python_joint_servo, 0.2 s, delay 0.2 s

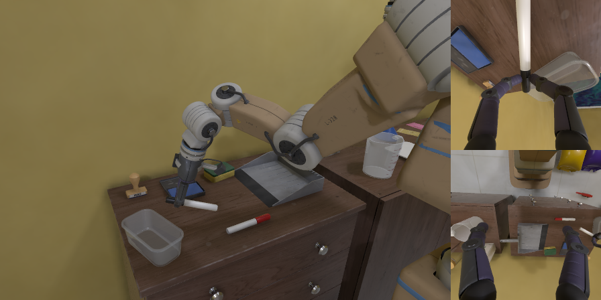R joints 130 0 -101 103 -70 36 106, 305 -45 1173, 0 0 -100, 0 100 0, 126, tips 0 -74 146, 0 74 147. L joints 43 -12 27 66 77 -57 -123, 496 395 898, 27 19 -94, -89 43 -17, 10, tips 0 13 146, 0 -14 146. Torso joints 613. Camera -125 592 1333, 80 -43 -42, -47 -88 1
right.servo_j([2.261, -0.001, -1.761, 1.796, -1.215, 0.624, 1.845])
right.gripper.move(0.126)
right.move_thumb(0.000, -0.074, 0.146)
right.move_index(0.000, 0.074, 0.147)
left.servo_j([0.758, -0.211, 0.471, 1.155, 1.352, -0.999, -2.146])
left.gripper.move(0.010)
left.move_thumb(0.000, 0.013, 0.146)
left.move_index(0.000, -0.014, 0.146)
torso.move(0.613)

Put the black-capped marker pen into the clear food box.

left.servo_j([0.576, -0.111, 0.374, 1.528, 1.322, -1.171, -2.582])
left.gripper.move(0.000)
left.move_thumb(0.000, -0.002, 0.139)
left.move_index(0.000, 0.009, 0.136)
